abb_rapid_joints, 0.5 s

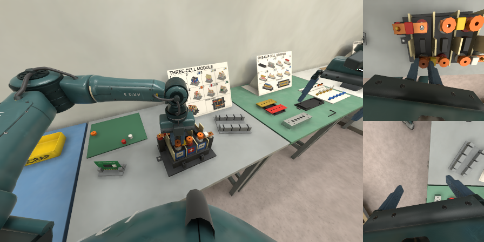R joints 121 63 -101 89 -76 107 -108, 451 -387 297, -1 -1 -100, 71 70 -1, 110. L joints 96 25 -95 106 -86 86 94, 409 53 133, 0 0 -100, 25 -97 0, 23. Torso joints 411. Base. Camera 113 8 497, 75 8 -66, 10 -99 0
T_ROB_R: MoveAbsJ [121.0,63.0,-101.2,88.9,-76.4,107.2,-107.9], vmax, fine, tool0;
T_ROB_R: g_MoveTo 110.0;
T_ROB_L: MoveAbsJ [95.5,25.4,-95.4,105.6,-85.9,85.9,94.2], vmax, fine, tool0;
T_ROB_L: g_MoveTo 23.3;
Set_torso [410.9];
Set_base [0.0,0.0,0.0];

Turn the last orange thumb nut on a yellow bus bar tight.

T_ROB_R: MoveAbsJ [120.9,63.0,-101.3,89.0,-76.4,107.0,-107.9], vmax, fine, tool0;
T_ROB_L: MoveAbsJ [94.0,25.7,-93.9,105.6,-86.8,86.7,24.8], vmax, fine, tool0;
T_ROB_L: g_MoveTo 13.6;
Set_torso [412.5];
